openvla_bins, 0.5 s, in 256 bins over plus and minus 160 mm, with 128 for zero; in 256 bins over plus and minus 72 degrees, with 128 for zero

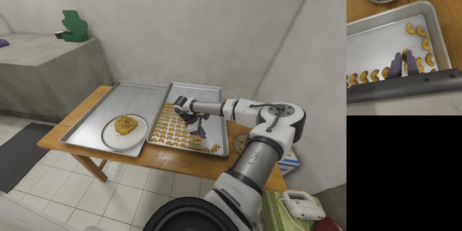R 163 105 706, 56 69 46, -24 67 -70, 13. Base. Camera 616, 0 -71 -70

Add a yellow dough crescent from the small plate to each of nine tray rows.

138 139 138 128 128 128 27 128 128 128
